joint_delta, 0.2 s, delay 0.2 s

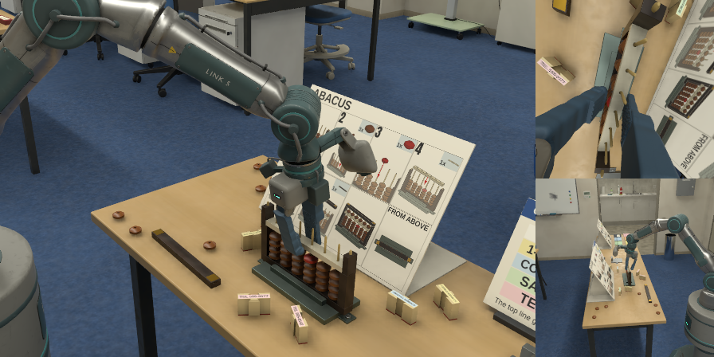R joints 32 37 83 9 52 42, 601 -325 106, 18 4 -98, 97 17 18, 29. Torso joints 46. Base. Camera 54 -1127 709, 44 78 -45, 87 -49 1

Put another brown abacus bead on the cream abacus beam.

R485462468490568529505 B500500500
